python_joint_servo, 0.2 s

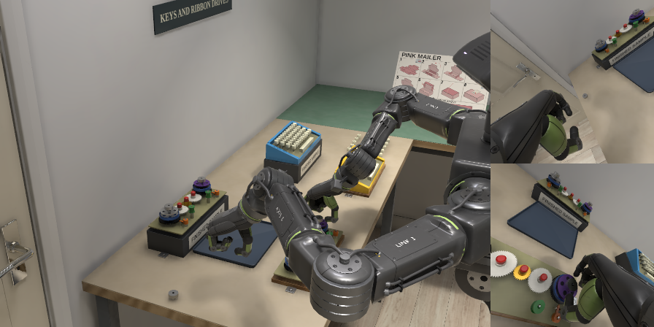R joints 90 45 -112 126 40 -79 103, 434 -158 889, -1 -1 -100, 99 -17 -1, 22, tips 17 21 106, 17 73 108, 7 43 73, -10 41 63, -21 38 57. L joints 85 60 -81 112 60 -73 56, 517 256 1001, 0 -1 -100, -100 -2 0, 11, tips 17 -28 106, 18 -66 108, 6 -43 74, -10 -40 66, -21 -39 59. Torso joints 425. Base. Camera 66 1184 1687, 37 -83 -41, -91 -41 0
right.servo_j([1.576, 0.779, -1.947, 2.205, 0.699, -1.374, 1.793])
right.gripper.move(0.022)
right.move_thumb(0.017, 0.021, 0.106)
right.move_index(0.017, 0.073, 0.108)
right.move_middle(0.007, 0.043, 0.073)
right.move_ring(-0.010, 0.041, 0.063)
right.move_little(-0.021, 0.038, 0.057)
left.servo_j([1.480, 1.055, -1.408, 1.959, 1.041, -1.274, 0.975])
left.gripper.move(0.011)
left.move_thumb(0.017, -0.028, 0.106)
left.move_index(0.018, -0.066, 0.108)
left.move_middle(0.006, -0.043, 0.074)
left.move_ring(-0.010, -0.040, 0.066)
left.move_little(-0.021, -0.039, 0.059)
torso.move(0.425)
base.move(0.000, 0.000, 0.000)

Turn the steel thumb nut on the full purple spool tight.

right.servo_j([1.626, 0.921, -2.012, 2.190, 0.698, -0.969, 1.321])
right.gripper.move(0.021)
right.move_thumb(0.017, 0.021, 0.107)
right.move_middle(0.007, 0.044, 0.074)
right.move_ring(-0.010, 0.041, 0.064)
right.move_little(-0.021, 0.039, 0.058)
left.servo_j([1.468, 1.054, -1.402, 1.957, 1.035, -1.273, 0.974])
left.gripper.move(0.012)
left.move_thumb(0.017, -0.027, 0.107)
left.move_middle(0.006, -0.044, 0.074)
torso.move(0.426)
